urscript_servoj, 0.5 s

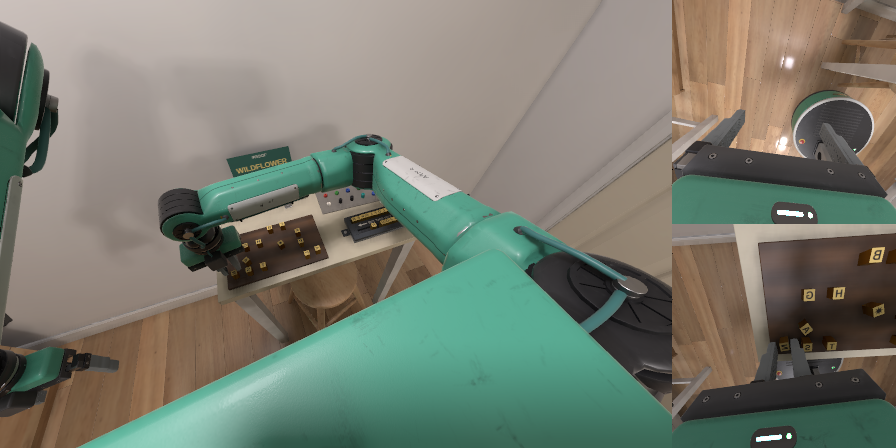R joints 77 5 -88 100 -103 93 92, 454 106 51, 0 -1 -100, 5 -100 1, 20. L joints 116 -14 134 135 97 47 66, 344 421 32, 0 0 -100, 0 -100 0, 110. Torso joints 559. Base. Head -24 53. Camera 123 -30 561, 54 -25 -80, -41 -91 0
servoj([1.3379, 0.0820, -1.5410, 1.7401, -1.7991, 1.6280, 1.5999]) # right
rq_move(209) # right
servoj([2.0245, -0.2434, 2.3355, 2.3533, 1.6881, 0.8140, 1.1598]) # left
rq_move(0) # left
set_torso([0.559])
set_base([0.000, 0.000, 0.0000])
set_head([-0.4252, 0.9264])

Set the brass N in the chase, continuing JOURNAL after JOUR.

servoj([1.3174, 0.0825, -1.5620, 1.7310, -1.8240, 1.6077, 1.5949]) # right
set_base([0.000, 0.000, 0.0001])
